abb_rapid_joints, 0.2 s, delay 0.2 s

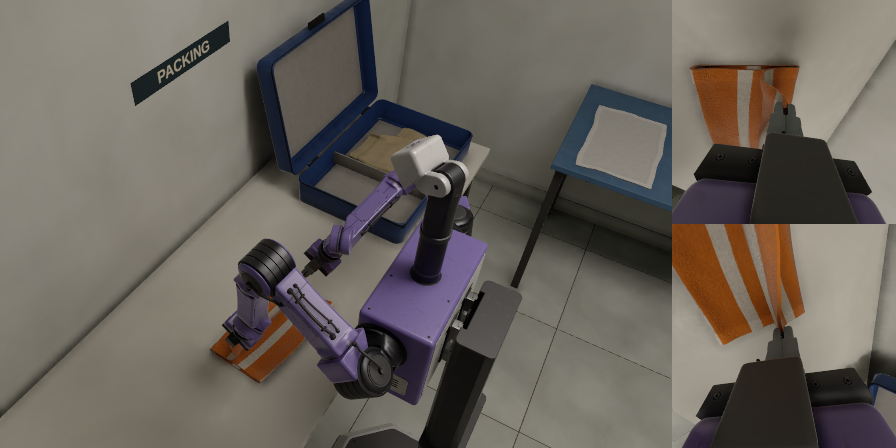R joints 83 59 70 131 -118 -78 24, 444 -168 127, 48 5 -88, 88 -10 47, 3. L joints 132 -1 12 120 -2 17 82, 491 137 122, 44 -18 -88, 88 -9 47, 4. Torso joints 832. Base. Camera -163 884 1535, 32 -64 -70, -87 -49 5
T_ROB_R: MoveAbsJ [82.9,58.6,70.2,131.2,-118.1,-78.2,23.7], vmax, fine, tool0;
T_ROB_R: g_MoveTo 2.8;
T_ROB_L: MoveAbsJ [132.4,-0.8,11.8,120.1,-2.2,17.4,82.2], vmax, fine, tool0;
T_ROB_L: g_MoveTo 4.2;
Set_torso [832.4];
Set_base [0.0,0.0,0.0];

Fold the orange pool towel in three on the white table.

T_ROB_R: MoveAbsJ [74.3,57.5,64.5,134.4,-139.3,-81.1,36.2], vmax, fine, tool0;
T_ROB_R: g_MoveTo 2.4;
T_ROB_L: MoveAbsJ [123.9,-0.7,11.2,125.9,-10.8,41.6,75.1], vmax, fine, tool0;
T_ROB_L: g_MoveTo 2.4;
Set_base [0.1,0.0,0.0];
